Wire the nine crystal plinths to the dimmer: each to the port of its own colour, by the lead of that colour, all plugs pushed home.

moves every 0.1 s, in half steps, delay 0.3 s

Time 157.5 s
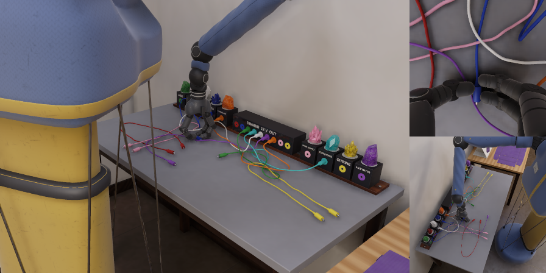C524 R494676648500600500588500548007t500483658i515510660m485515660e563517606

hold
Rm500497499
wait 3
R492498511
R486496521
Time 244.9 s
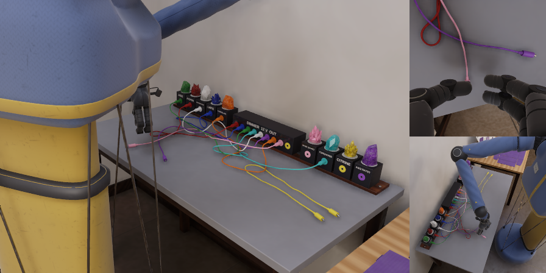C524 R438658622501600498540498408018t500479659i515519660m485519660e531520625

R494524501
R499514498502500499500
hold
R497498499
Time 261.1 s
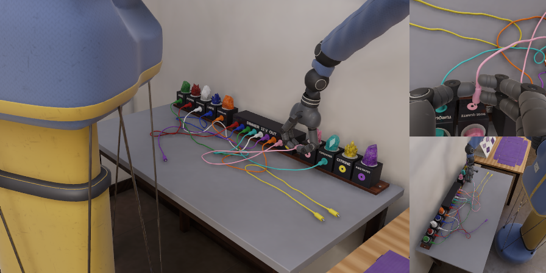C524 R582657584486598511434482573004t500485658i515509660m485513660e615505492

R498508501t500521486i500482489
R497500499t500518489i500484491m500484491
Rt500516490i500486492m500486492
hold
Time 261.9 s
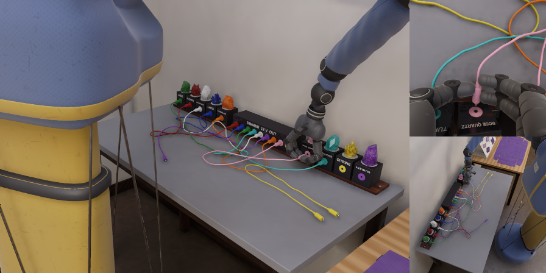C524 R586667588484598512433480572004t500485658i515509660m485513660e615509498

R514496513
R516496517
R516496517
R516494517t500518489i500484491m500484492
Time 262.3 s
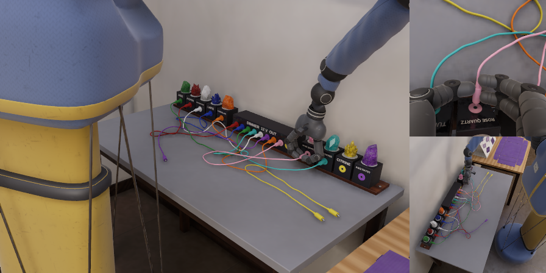C524 R587667589486598515431480570004t500485658i515509660m485513660e615509497

R515494515t500520487i500482489m500482490
Rt500522485i500481488m500480488
R507494510i500480488
hold
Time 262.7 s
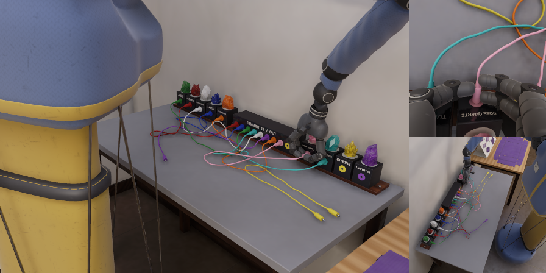C524 R590667591486598515431480570004t500485658i515509660m485513660e615510499

R508494511
hold
hold
hold
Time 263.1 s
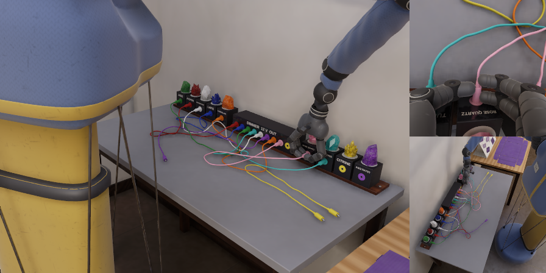C524 R590667592486598515431480570003t500485658i515509660m485513660e615510499

R507494508
R503494505
R502494504t500516490i500487492m500486492
Rt500504497i500500497m500497497
Rt500495500i500509499m500505499
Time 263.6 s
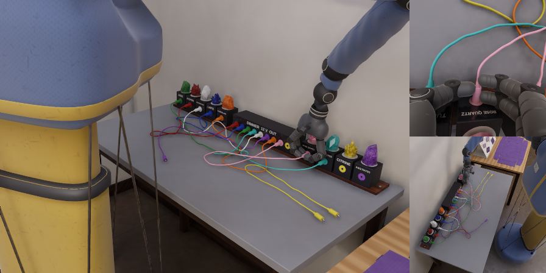C524 R590667592487598515431480570003t500485658i515509660m485513660e615510499

Rt500494501i500510500m500506500
Rt500494501i500509500m500506500
Ri500504501m500506501
Rt500499500
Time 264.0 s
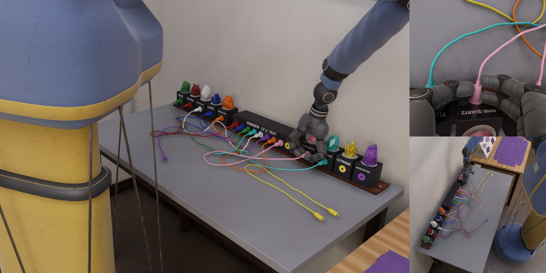C524 R590667592487598515431480570010t500483658i515514659m485515659e615510499

R497494499t500501500i500499500
R493482490t500501500
R486468478499502498500
R481456460499510498500m500499500
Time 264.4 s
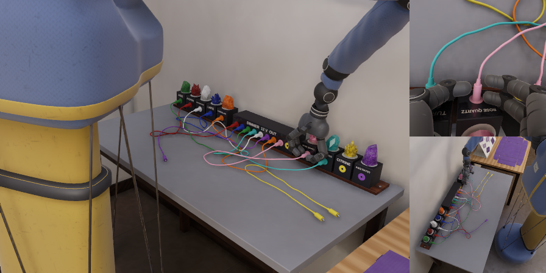C524 R590666592486598515431480570019t500479659i515520660m485521660e615510499

R481450444496522497500m500498500
R489456424494538497500
R495466412494552497500
R502478408492562498500m500499500
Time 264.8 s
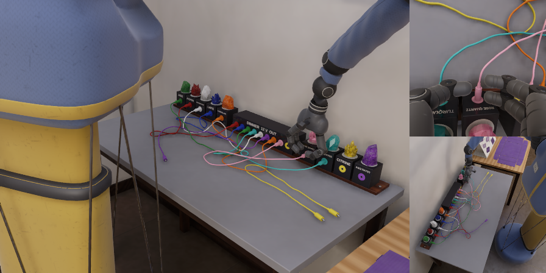C524 R588660586488598515435481574019t500479659i515520660m485521660e615507492

R509488411489566497500
R513496415487566498500
R515500419488566499500
R515502422489566501500
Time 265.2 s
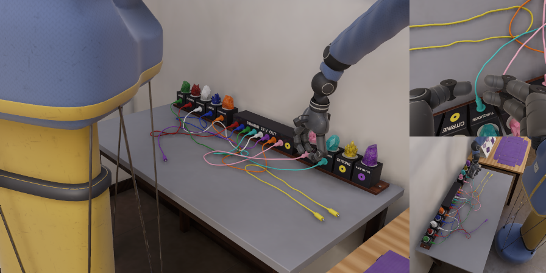C524 R588653564498599511476489597018t500479659i515520660m485520660e613501472

R515502419489568501500
R516500416490568503500
R518502415489568506500
R520504414489564506500
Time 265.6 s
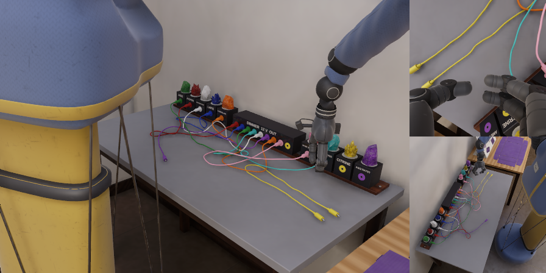C524 R592654549501600504521496598018t500479659i515520660m485519660e612499465

R520510414492558507500
R519516417494550506500
R515524423496540505500
R510532442497526504500
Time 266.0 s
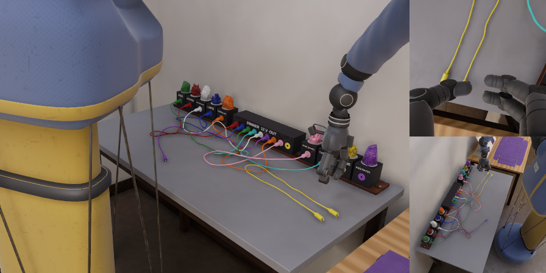C524 R597656527496600497570505571018t500479659i515520660m485519660e608495452

R507536462498512501500
R501534481
R500524496
R497512499e501512506
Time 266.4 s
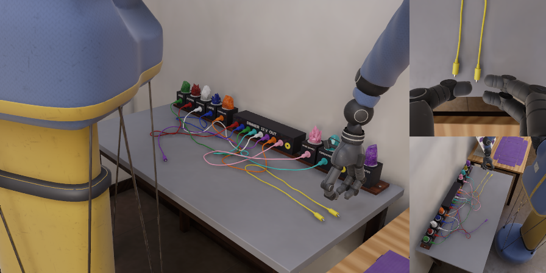C524 R600662515493600495583509555018t500479659i515520660m485519660e607493449

hold
hold
hold
R489506513500502500500
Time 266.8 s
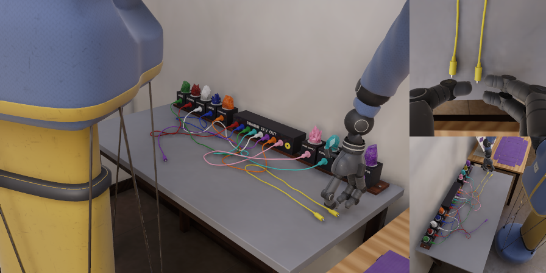C524 R600667514493600495583509555018t500479659i515520660m485519660e608495451

R481516524
R479526525500502500500
R483532518500504500500
R490528510e512516535
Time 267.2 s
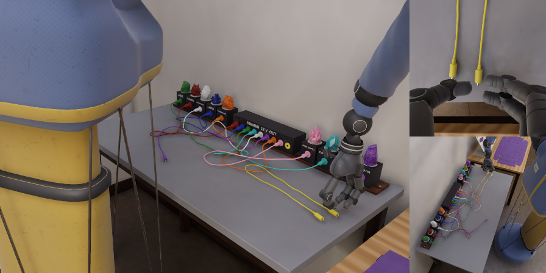C524 R598669516493600495584509554018t500479659i515520660m485519660e609497454

R494518501t500504500i500496500m500496500e509508525
R497508499t500505500i500495500m500495500
Ri500495500m500495500
Rt500504500i500495500m500495500
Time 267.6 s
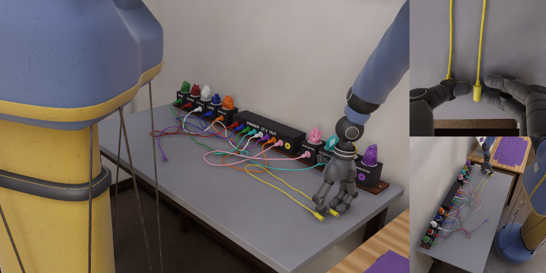C524 R596675519492600495585509552018t500479659i515519660m485519660e610500459

Rt500498500i500495500m500501500
Ri500495500m500501500
Ri500495500
Ri500495500
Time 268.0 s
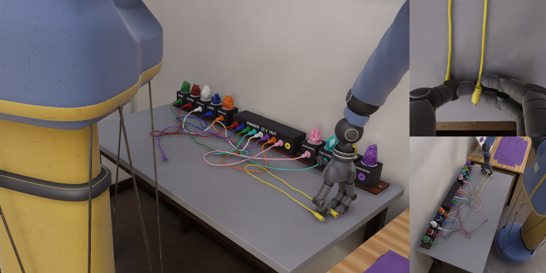C524 R596676519493600495585509552007t500484659i515513660m485514660e611501461

Ri500495500
Rt500505498i500497498m500497499
Rt500514492i500491494m500490495
Rt500522487i500485490m500484491
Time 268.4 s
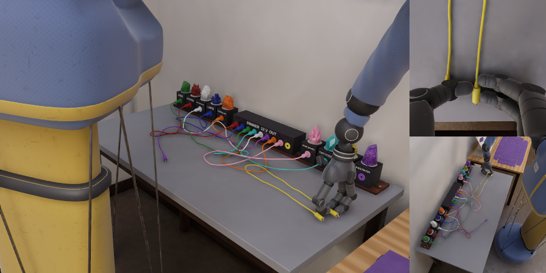C524 R596676519493600495585509552008t500481659i515508660m485515660e611501461

Rt500523485i500483488m500482489
Rt500521487i500483489m500482490
Ri500482489
Rt500521486
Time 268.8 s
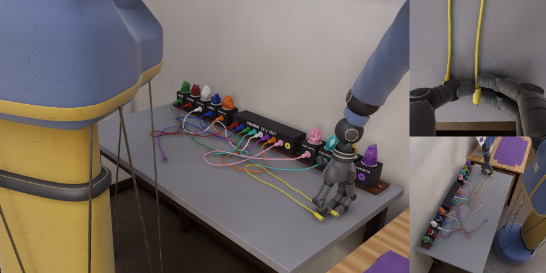C524 R596676519493600495585509552003t500485657i515507660m485513659e611501461

R497498499i500481488m500481489
hold
hold
hold
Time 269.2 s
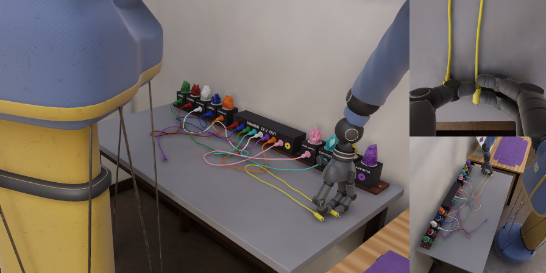C524 R596676519493600495585509552002t500486658i515507660m485513659e611501461

R500480500
R501460502502498499500
R502438504503484496500
R502426508503468496500
R504426520504450495500
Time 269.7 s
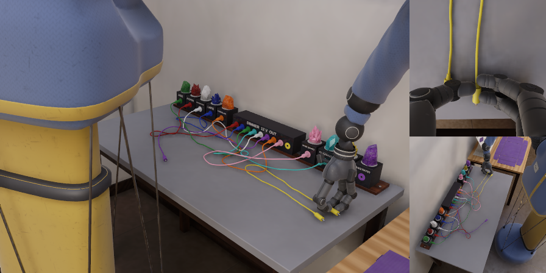C524 R596673519493600495585509553002t500486658i515507660m485513659e610500460

R508434532507436492500
R512448543510430493500
R511462551509430495500
R511476553510428497500
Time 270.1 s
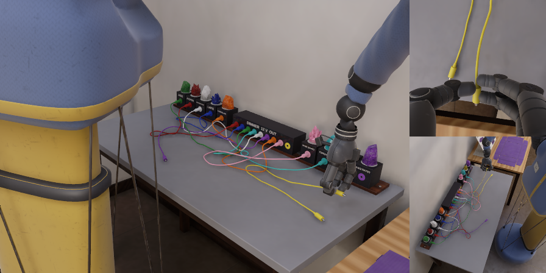C524 R598658523498600498565503576002t500485658i515507660m485513659e607495450

R512486555511428499500
R513494557512428501500t500522485i500481488
R513500559512430501500
R514508560513430502500
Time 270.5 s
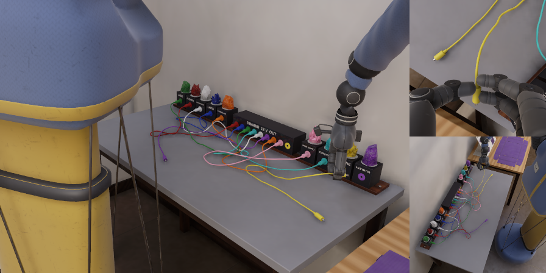C524 R601651536500600506509494599002t500485658i515507660m485513659e607493449

R517516561511432503500
R517528557509438504500
R516536555509446504500
R514540543506466503500e516524564
